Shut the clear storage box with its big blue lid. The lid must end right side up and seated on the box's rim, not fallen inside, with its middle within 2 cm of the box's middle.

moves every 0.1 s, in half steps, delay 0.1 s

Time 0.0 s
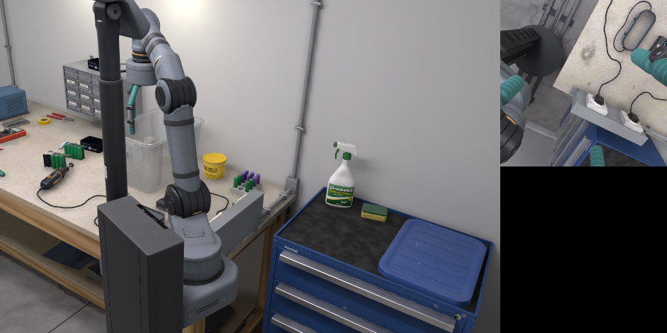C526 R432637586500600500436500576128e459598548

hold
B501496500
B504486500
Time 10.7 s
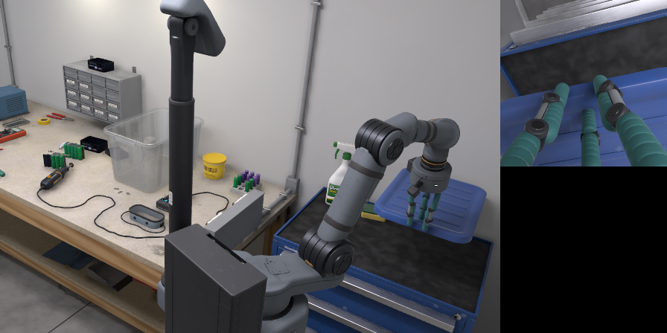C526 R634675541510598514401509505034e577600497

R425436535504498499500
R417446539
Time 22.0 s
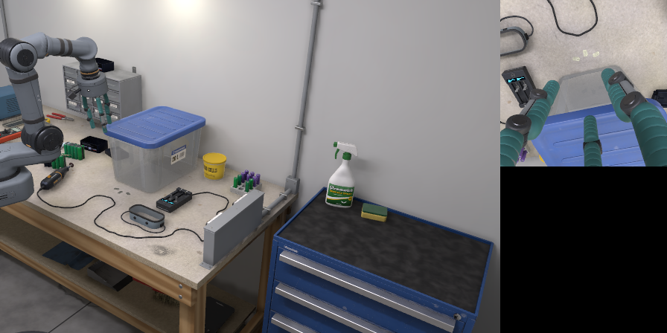C526 R374673670509598515400509504058e331597613

R501502502
hold
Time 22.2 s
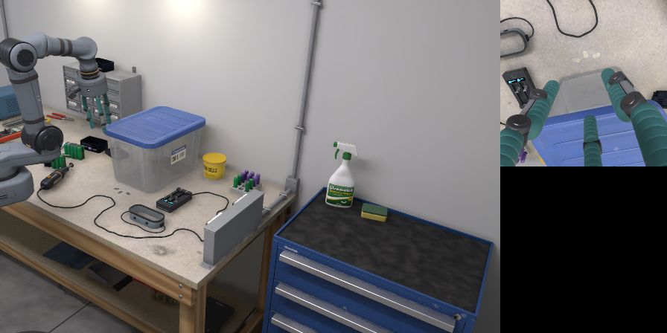C526 R374674670509599514400509504058e331597614

hold
hold
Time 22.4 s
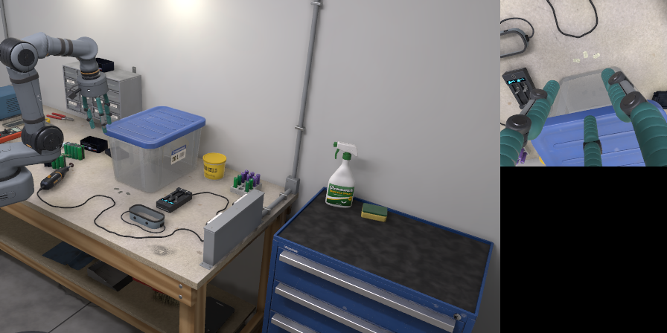C526 R374674670509599514400508504058e331597614

R502500499
hold
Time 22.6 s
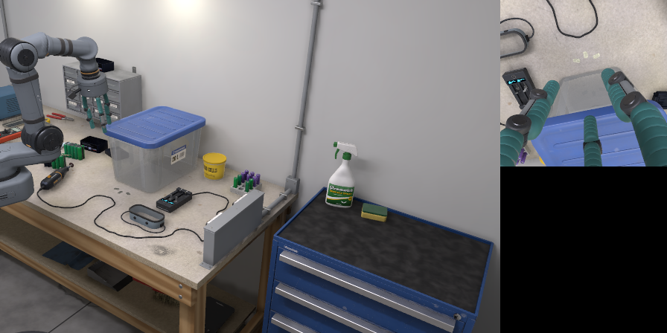C526 R375674670509599514400508504058e331597614

hold
hold
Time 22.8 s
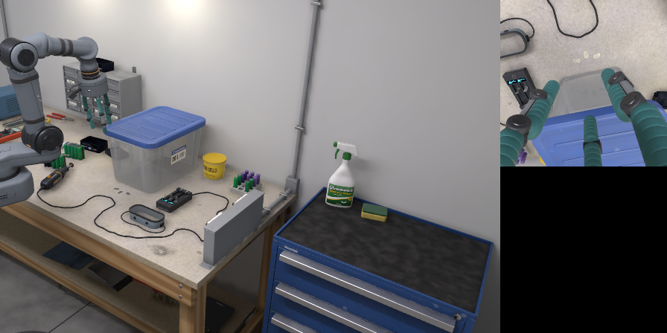C526 R375674670509599514400508504058e331597614

hold
hold
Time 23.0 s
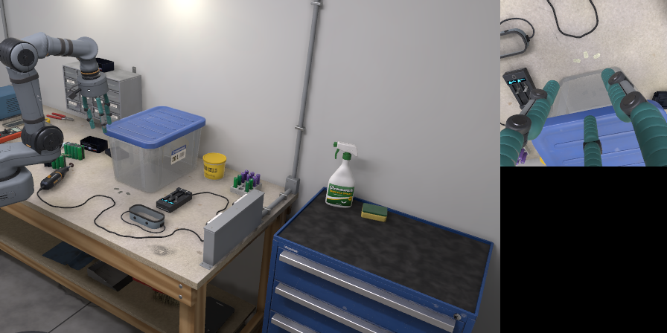C526 R375674670509599514400508504058e331597614

hold
hold
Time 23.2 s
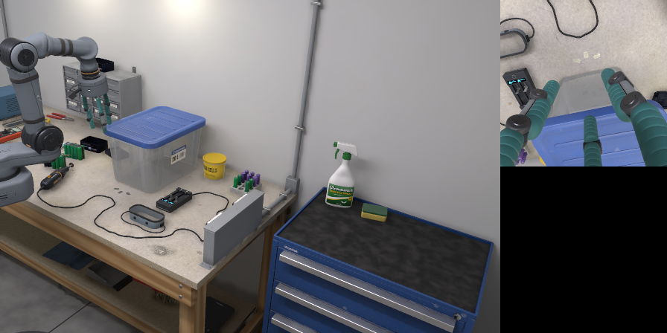C526 R375674670509599514400508504058e331597614

hold
hold
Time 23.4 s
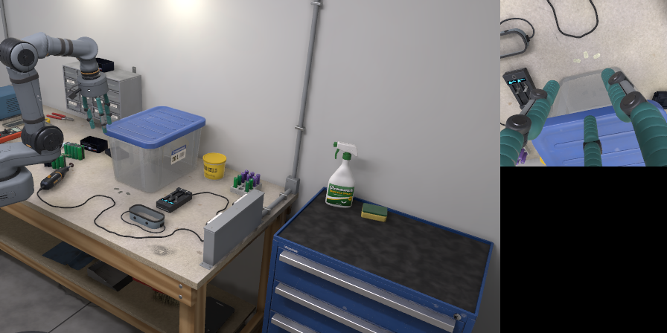C526 R375674670509599514400508504058e331597614

done
